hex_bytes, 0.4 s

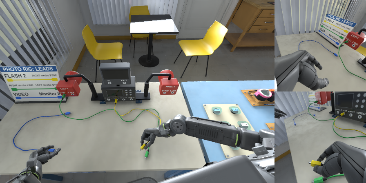R 35 621 180, -42 63 -66, -64 30 70, 2, tips 13 30 104, 14 52 105, 6 38 53, -8 36 47, -18 35 43. L -351 557 149, 37 63 68, 93 -17 -34, 15, tips 12 -20 104, 12 -59 105, 6 -37 63, -8 -34 56, -18 -33 50. Base. Head -15 50. Camera 686, 0 77 64, 100 0 0

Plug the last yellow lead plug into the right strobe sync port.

7258745DE59C9EFC69FFF7FF81A7F37FD7E47F2800800800800800800800800800801804800800800800CEA800800800800800800800800800800800800800800800800800800800800
